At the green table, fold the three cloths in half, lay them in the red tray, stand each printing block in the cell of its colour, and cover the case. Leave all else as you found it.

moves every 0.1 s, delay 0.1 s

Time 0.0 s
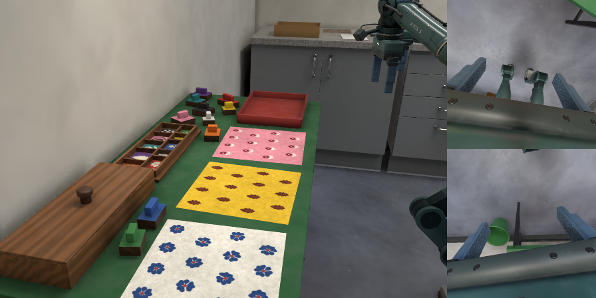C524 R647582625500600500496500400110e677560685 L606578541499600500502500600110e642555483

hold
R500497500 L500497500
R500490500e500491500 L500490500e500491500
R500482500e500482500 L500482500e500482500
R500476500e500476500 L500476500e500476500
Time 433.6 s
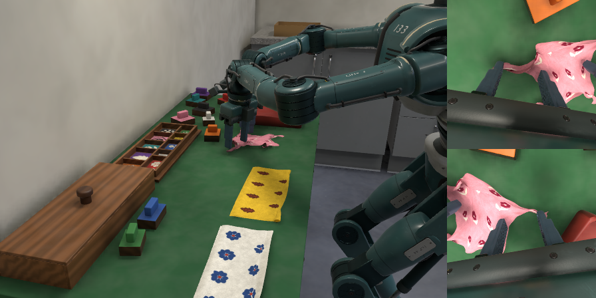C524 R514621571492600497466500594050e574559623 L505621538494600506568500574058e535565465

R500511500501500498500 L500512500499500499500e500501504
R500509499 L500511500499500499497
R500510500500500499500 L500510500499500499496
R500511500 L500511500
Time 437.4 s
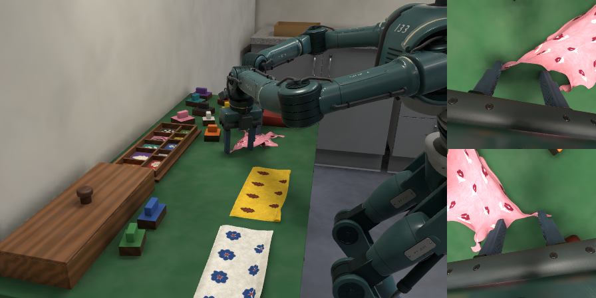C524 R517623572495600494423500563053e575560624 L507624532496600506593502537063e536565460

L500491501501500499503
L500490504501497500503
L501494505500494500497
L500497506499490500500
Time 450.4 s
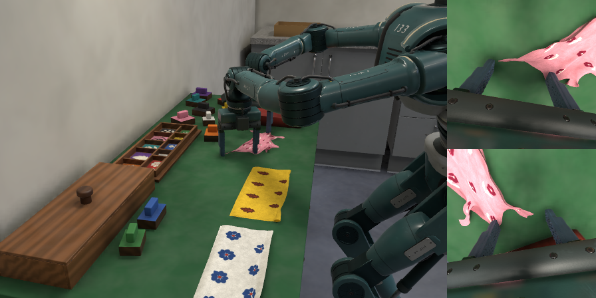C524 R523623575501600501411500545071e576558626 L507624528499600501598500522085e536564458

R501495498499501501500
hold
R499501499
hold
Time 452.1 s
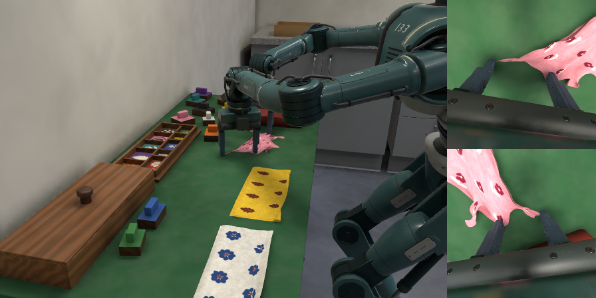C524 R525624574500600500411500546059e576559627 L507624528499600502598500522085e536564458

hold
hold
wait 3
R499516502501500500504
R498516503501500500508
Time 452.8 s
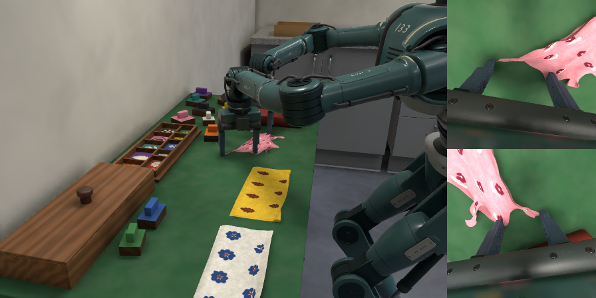C524 R525624574500600499411500546059e577559627 L507624528499600502598500522085e536564458

R497516504
R499516504502500500505
R499516506
R500516506502499500505
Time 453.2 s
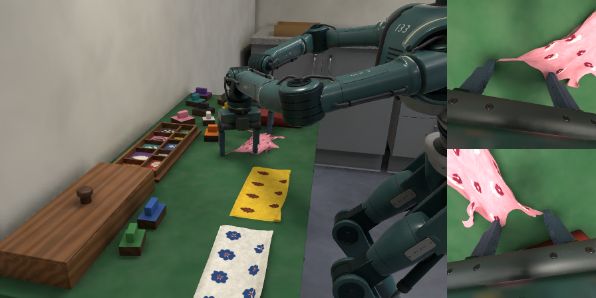C524 R524624575500600499411500546070e576559627 L507624528499600502598500522085e536564458

R499516508
R501516508503499499505
R500516509
R500516510
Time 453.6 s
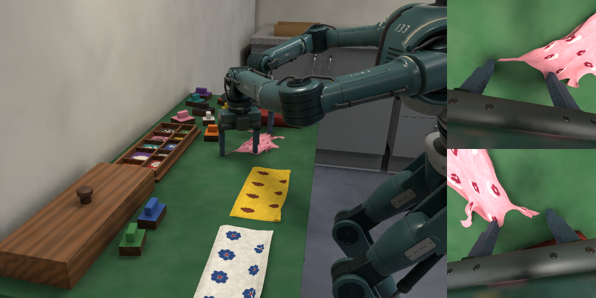C524 R523624575500600499411500546080e576559627 L507624528499600502598500522085e536564458

hold
hold
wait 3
R500509508 L499509493
R500503505 L499502495
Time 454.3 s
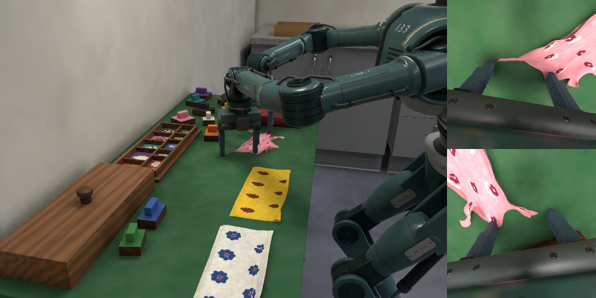C524 R523624575500600499411501546080e576559627 L507624528499600502598500522085e536564458

R499496501 L499495498497500499500
R499489497502500500496 L499489502498500499494e498490503
R501485493501506501500 L501485504501503500500
R504486493500513501492 L504486502503506501490
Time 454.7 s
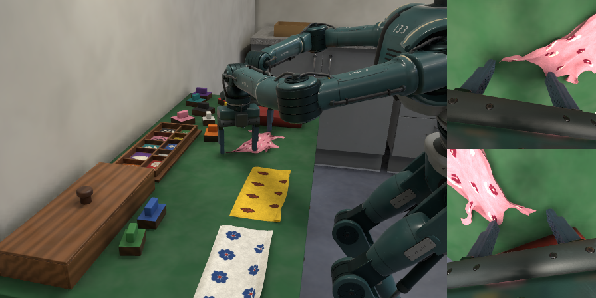C524 R523621575501600501412500547076e576558626 L506621528500600499598500521079e535563459

R507488494500517500500 L507488500504507501500
R510489494500519500495 L509488499504508500493
R513491493500520500500e503493505 L512490499504509500500
R514493494499519500495 L513492498504508500495
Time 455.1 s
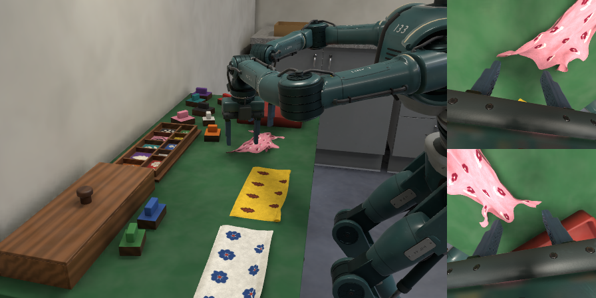C524 R526615572500600501426500567066e576555627 L510615528500600505599500510066e536560455

R514495494499518500500 L513495499504508500500
R513497494500518500497 L512497499504508500496
R511499494500517500500 L511499499503506500500
R509500494500516500497 L509500499502505500496
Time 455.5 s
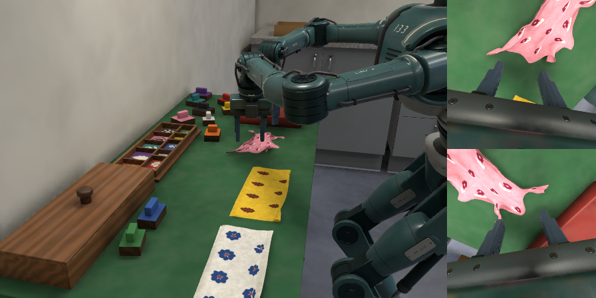C524 R532613570500600500447500585058e577554629 L515613527500599510600500499057e537560450

R509502494500516500500 L508501500502505500500
R509502493500517500496 L509501500503505499496
R510502493499518500500 L509502500503505499500
R510503493499519500497 L510502501502505500495
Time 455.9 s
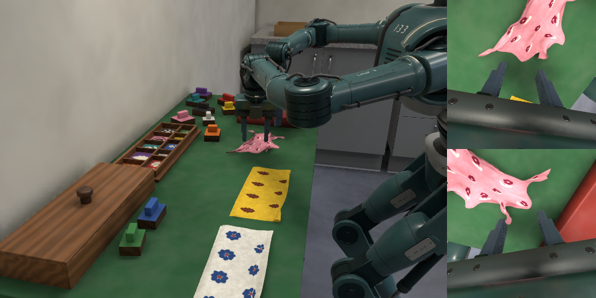C524 R535614567500600500469500595051e577554629 L519613527501599514600500492049e538561448

R510504493500519500500 L510502501502505500500
R510505492500519499496 L510503501503505499497
R510506492500519499500 L509504501503505499500
R509507492500518500500 L509504501502504500497
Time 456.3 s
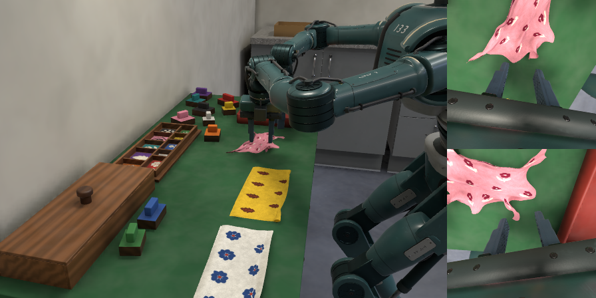C524 R540615564500600500496500600044e577556629 L523614528503598517599500484041e539562446

R508507494500515500500 L508504501502504500500
R506507494500513500496 L506505501502504499500
R505506495500511500500 L505505501
R504505496500509500500 L504504501501502500500
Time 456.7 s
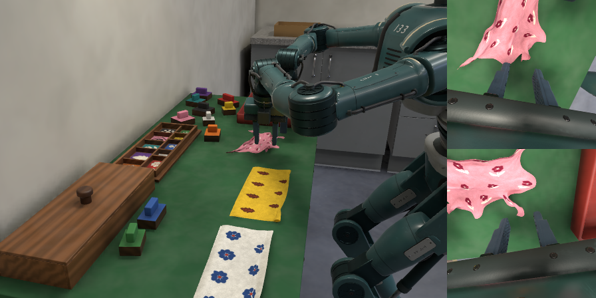C524 R543618561500600500516500599040e577558628 L526615528504598520598500479038e540564444

R503503499500505500500
R501502500 L501501500500501500503
L500501500500500500500
L500501500500500500495
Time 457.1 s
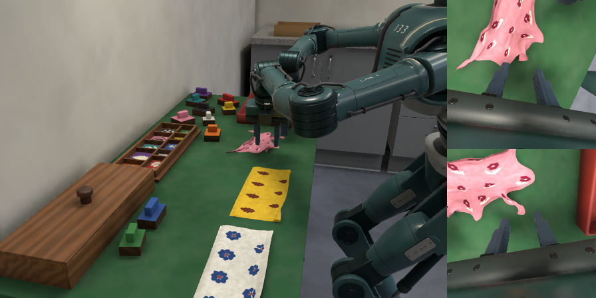C524 R544619560500600500524500597040e577559627 L527616528505598520597500477041e540564444

L500500500
hold
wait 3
R501499501
hold
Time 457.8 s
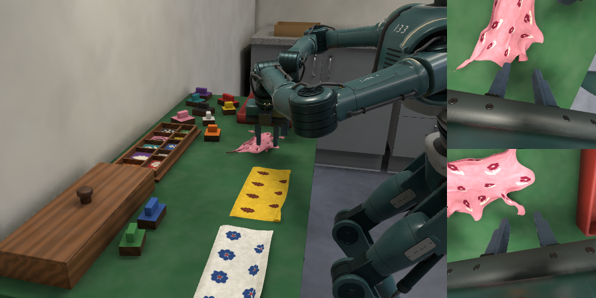C524 R544619560500600500524500597040e577559627 L527617528505598520597500477036e540564444

hold
hold
R500501500500500500503 L500501500499504501497
R500502500500500500496 L500502500497509501490
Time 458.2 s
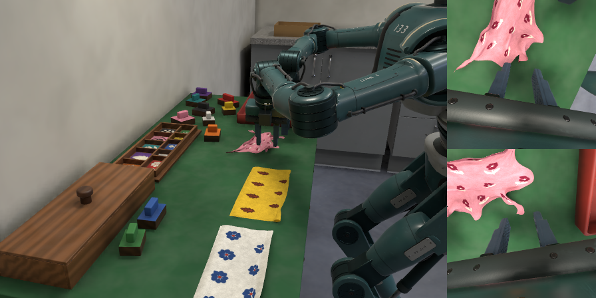C524 R544619561500600500524500597040e577559628 L527617528505598520597500477036e540564444

R500504500 L499504500496513502494
R499505499500500500495 L498506500495516502497
R500505499 L499507500495517502500e495494513
R500505500 L499507500495515502493e496495511
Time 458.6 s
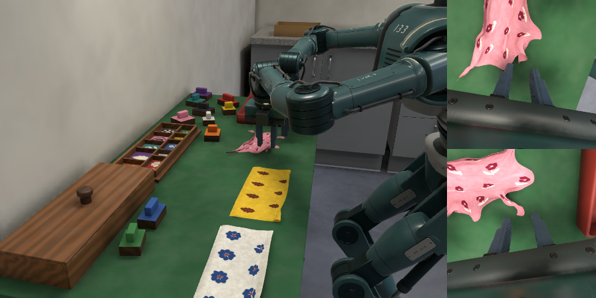C524 R544620561499600500524500597033e577560628 L526618528505599514592501460028e539564447

R500506500 L499508501496512502500
R500507500500500500497 L499510501497508502500
R500506500 L500510501498505502500
R500505500 L500508500499503501500
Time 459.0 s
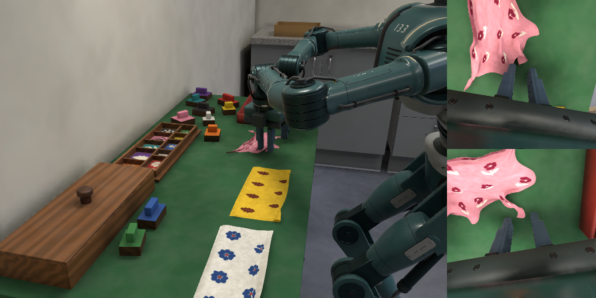C524 R544623561500600500524500597030e577561627 L526621529505600507583500445021e537563451

L500505500
hold
hold
R500500500500500500495 L500501500500500500497
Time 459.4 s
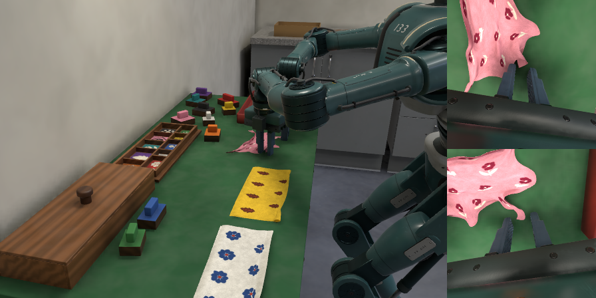C524 R544624561500600500524500597030e577562627 L526624529504600506582500442021e537564452

hold
hold
hold
R500500500500500500496 L500501500500500500497
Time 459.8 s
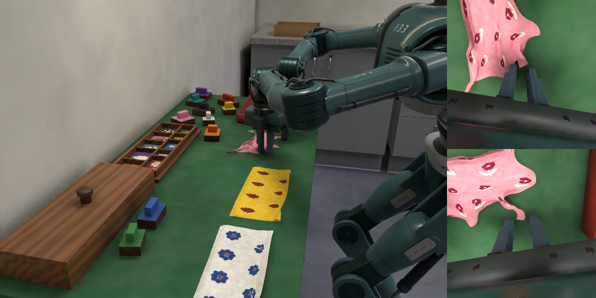C524 R544624561500600500524500597025e577562627 L526624529504600506582500442018e537564452

L500501500500500500507
R500500500500500500496 L500500500500500499497
hold
R500500500500500500496
